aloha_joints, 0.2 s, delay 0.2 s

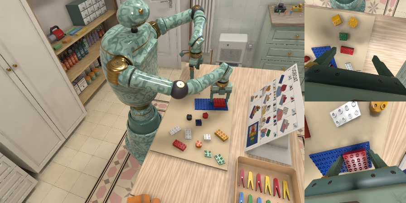R joints 80 -1 -80 55 104 -107 -13, 554 11 38, 0 0 -100, 98 22 0, 78. L joints 111 37 -108 124 121 -91 106, 381 133 132, 0 0 -100, 11 99 0, 110. Torso joints 323. Base. Camera 558 -860 834, -34 65 -68, 93 36 -13
[1.942, 0.651, -1.881, 2.172, 2.108, -1.589, 1.843, 1.00, 1.396, -0.015, -1.388, 0.967, 1.811, -1.876, -0.233, 0.71, 0.323, 0.000, 0.000, 0.000]

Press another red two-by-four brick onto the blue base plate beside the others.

[1.887, 0.609, -1.889, 2.116, 2.056, -1.566, 1.830, 0.67, 1.428, 0.035, -1.392, 1.054, 1.870, -1.922, -0.201, 0.71, 0.324, 0.000, 0.000, 0.000]
